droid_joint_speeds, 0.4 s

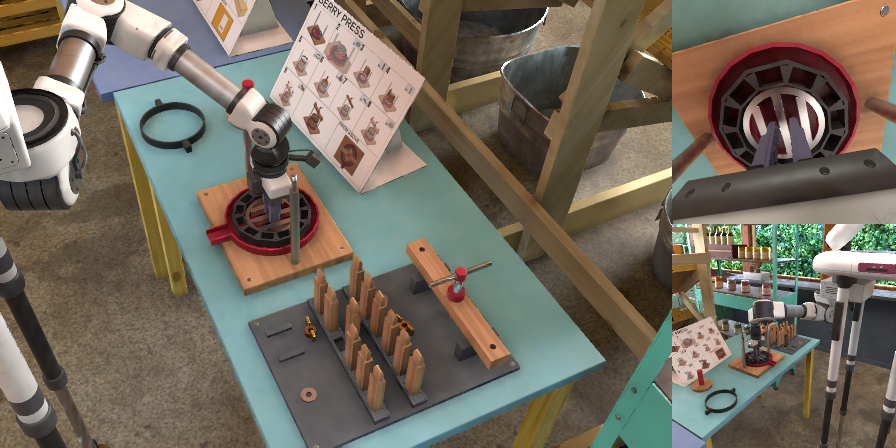R joints -68 101 115 119 91 63 -49, 636 97 38, -2 0 -100, 0 -100 0, 17. Torso joints 683. Base. Camera 276 -909 1135, 31 61 -73, 91 -42 3

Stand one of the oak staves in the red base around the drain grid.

[-0.12, 0.26, -0.33, 0.21, -0.32, 0.15, -0.02, 0.72, 0.000, 0.000, 0.000, 0.000]
